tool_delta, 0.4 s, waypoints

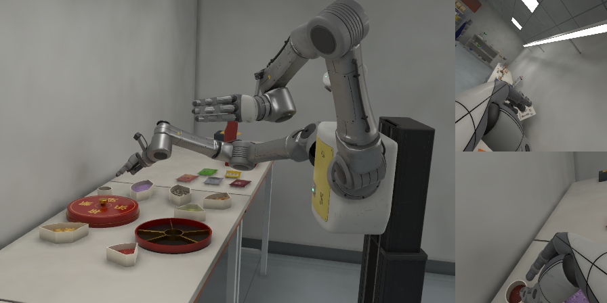R -390 562 2020, -76 64 -6, -1 8 100, 4, tips 16 35 134, 17 63 135, 7 47 81, -11 44 72. L -60 191 1311, -99 13 -2, 0 14 99, 104, tips 9 10 133, 25 -112 135, 6 -113 135, -11 -113 131. Base. Camera 670, 1 22 97, 100 -4 0

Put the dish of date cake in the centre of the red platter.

R504539558478490515501t500500501i499503501m500500500r500500500 L500500500500500500500 B500500500
